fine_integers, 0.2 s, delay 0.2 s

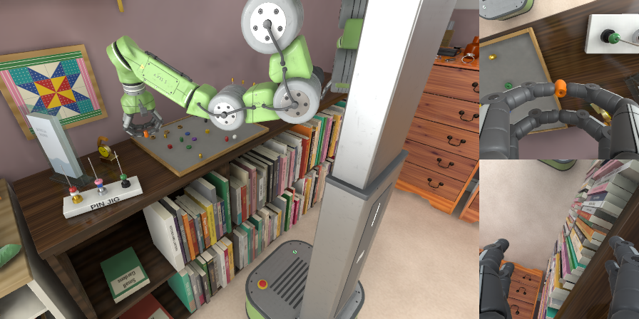R 253 -525 86, 0 0 -100, 91 41 0, 126, tips 18 -74 147, 18 74 147, -18 74 147, -18 -74 147. L 464 367 162, 17 -5 -98, 29 96 -1, 9, tips 18 14 131, 18 -12 131, -18 -7 128, -18 7 128. Base. Camera -303 665 549, 61 -57 -55, -69 -72 -3
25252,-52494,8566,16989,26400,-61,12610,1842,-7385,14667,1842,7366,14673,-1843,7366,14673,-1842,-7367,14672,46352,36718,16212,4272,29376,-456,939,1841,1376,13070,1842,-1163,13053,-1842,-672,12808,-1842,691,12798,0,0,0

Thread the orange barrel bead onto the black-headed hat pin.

25228,-52484,8551,16995,26395,-69,12610,1842,-7381,14668,1842,7362,14674,-1842,7362,14674,-1842,-7362,14674,45413,46188,17985,3831,29409,-287,0,1841,987,12802,1842,-492,12743,-1842,-527,12749,-1842,544,12735,1,-3,-1
